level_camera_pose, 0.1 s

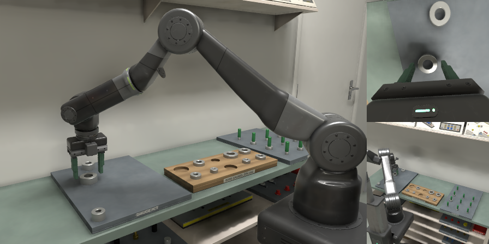R -305 367 881, -8 99 11, 82 0 58, 69. Base. Camera 420, 0 23 97, 100 0 0
R424592470492599511582500558069 B500500500

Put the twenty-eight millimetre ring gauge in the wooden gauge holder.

R424594470492599511582500558069
